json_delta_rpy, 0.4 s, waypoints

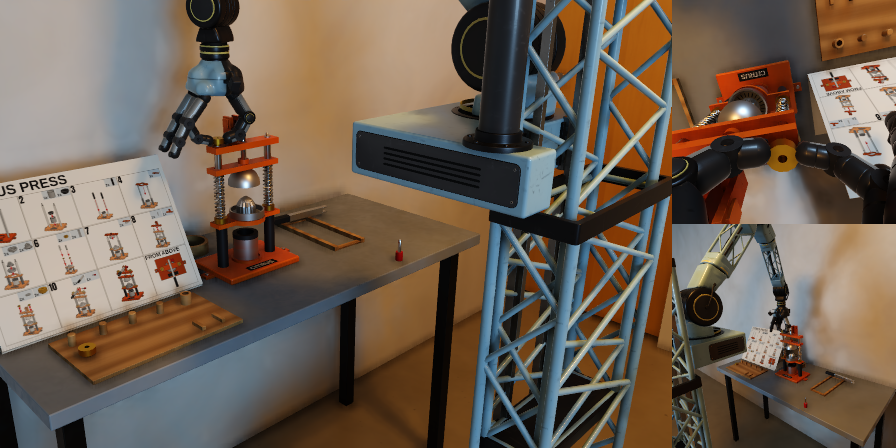R 653 140 301, 1 1 -100, 24 97 1, 21, tips 0 -24 157, 30 105 172, 0 20 158, -30 106 172. Base. Camera -520 963 629, 66 -67 -34, -71 -71 1

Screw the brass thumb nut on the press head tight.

{"arm": {"position": {"x": 1.7, "y": 1.4, "z": 0.5}, "rotation": {"roll": 0.1, "pitch": 0.0, "yaw": -28.8}, "grip": 0.04, "thumb": {"thumb_x": 0.0, "thumb_y": 14.6, "thumb_z": -7.1}, "index": {"index_x": 0.0, "index_y": -10.0, "index_z": 4.8}, "middle": {"middle_x": 0.0, "middle_y": -21.7, "middle_z": -11.4}, "ring": {"ring_x": 0.0, "ring_y": -7.1, "ring_z": 3.5}}}
